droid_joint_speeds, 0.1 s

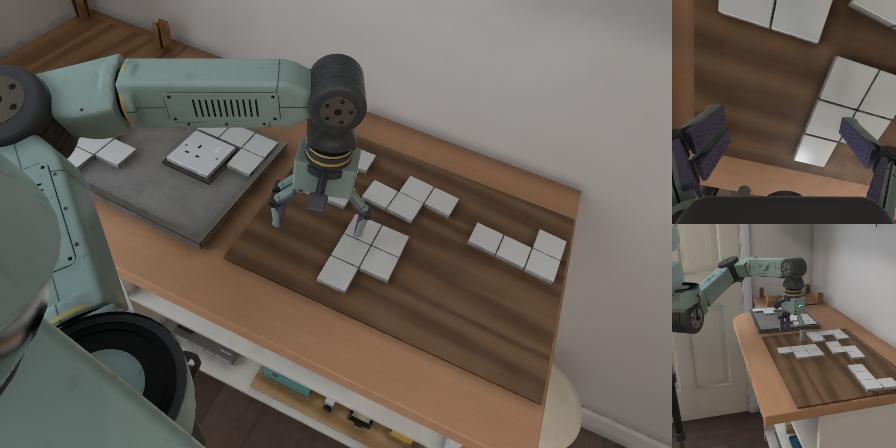R joints -69 106 74 121 69 95 101, 611 33 49, 0 1 -100, 39 -92 -1, 113. Torso joints 576. Base. Camera 185 -197 644, 57 27 -77, 54 -84 11

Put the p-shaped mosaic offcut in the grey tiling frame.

[0.59, -0.02, 0.11, -0.07, 0.11, -0.07, 0.21, 0.06, 0.001, 0.000, 0.000, 0.00]
